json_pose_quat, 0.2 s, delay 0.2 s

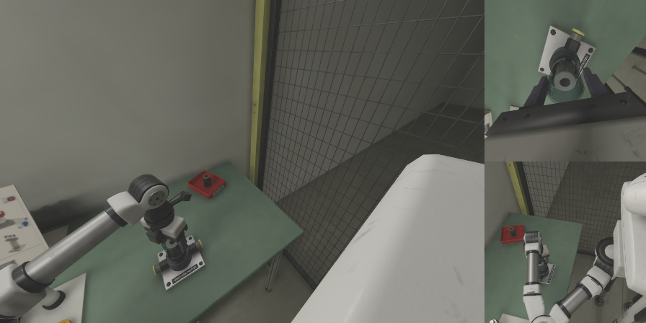R 577 -49 898, -1 0 -100, -85 -53 1, 67. Base. Camera 239 -54 1393, 64 -50 -58, -62 -79 0
{"arm": {"position": [0.577, -0.049, 0.898], "rotation": [0.001, 0.875, -0.484, -0.004], "gripper": 0.067}, "base": [0.000, 0.000, 0.000]}

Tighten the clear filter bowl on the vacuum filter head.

{"arm": {"rotation": [-0.001, 0.989, -0.150, -0.003]}}
